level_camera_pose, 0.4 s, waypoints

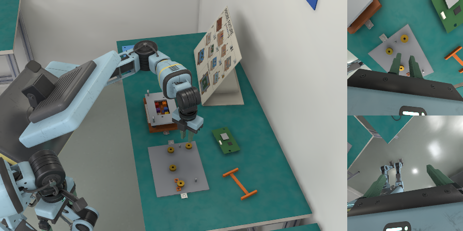R -287 990 620, 0 100 0, -29 0 -96, 110. L 57 1234 1142, 0 100 2, 81 1 -58, 22. Base. Camera 1337, 0 70 72, 100 0 0
R428747405500600500471500404110 L514809535500600502581501442022 B500500500

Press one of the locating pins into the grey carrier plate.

R428748405500600500471500404110 L522816503500600500547500412022
